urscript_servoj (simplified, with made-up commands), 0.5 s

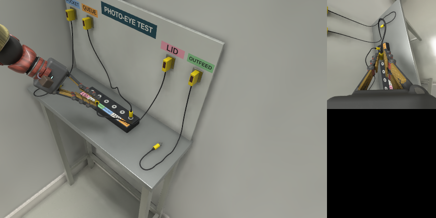R joints -32 9 59 78 -66 55 23, 599 115 155, 44 -61 -66, -69 24 -68, 14. Torso joints 341. Camera 173 -290 663, 70 24 -68, 43 -89 13
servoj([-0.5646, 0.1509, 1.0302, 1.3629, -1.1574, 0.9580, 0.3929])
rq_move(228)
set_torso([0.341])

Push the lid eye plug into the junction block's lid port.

servoj([-0.7573, 0.2842, 1.0578, 1.3495, -1.4909, 1.1424, 0.2020])
rq_move(255)
